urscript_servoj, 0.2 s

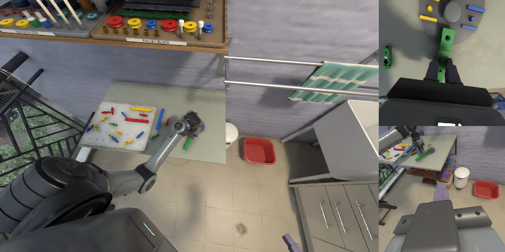R joints -15 113 -56 127 35 27 57, 310 -327 229, 49 76 -43, 84 -55 0, 0. L joints 7 -4 6 93 -22 -102 -149, 468 233 30, -1 0 -100, 26 -97 0, 21. Torso joints 515. Base. Camera 209 40 808, 35 29 -89, 63 -77 0
servoj([-0.2638, 1.9729, -0.9827, 2.2213, 0.6080, 0.4800, 1.0005]) # right
rq_move(255) # right
servoj([0.1278, -0.0630, 0.0986, 1.6231, -0.3788, -1.7716, -2.5964]) # left
rq_move(199) # left
set_torso([0.515])
set_base([0.000, 0.000, 0.0000])

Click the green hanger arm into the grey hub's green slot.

servoj([0.1260, -0.0567, 0.0944, 1.6051, -0.3798, -1.7518, -2.5914]) # left
rq_move(255) # left
set_base([0.000, 0.000, 0.0001])
